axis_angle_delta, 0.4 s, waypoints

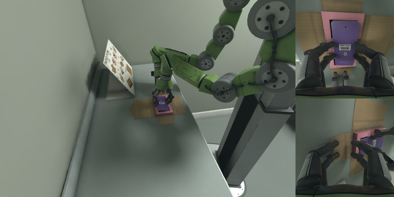R 425 -134 25, -13 50 -86, -22 83 52, 29, tips 18 -22 146, 18 24 147, -18 24 147, -18 -23 146. L 405 -11 42, 12 6 -99, 96 25 13, 45, tips 18 30 146, 18 -32 146, -18 -32 147, -18 32 147. Base. Camera 346 710 643, 15 -76 -63, -99 -15 -5

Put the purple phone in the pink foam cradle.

right position: -0.1 0.1 -0.2; rotation: 0.33 0.80 -0.51 0.1; gripper: 3.4; thumb: 0.0 -0.4 0.2; index: 0.0 0.1 0.0; middle: 0.0 0.1 0.0; ring: 0.0 -0.2 0.1
left position: -0.2 0.1 -0.5; rotation: -0.71 0.70 -0.02 3.9; gripper: 3.0; thumb: 0.0 -1.5 -0.4; index: 0.0 2.6 -0.8; middle: 0.0 2.6 -0.8; ring: 0.0 -2.6 -0.8
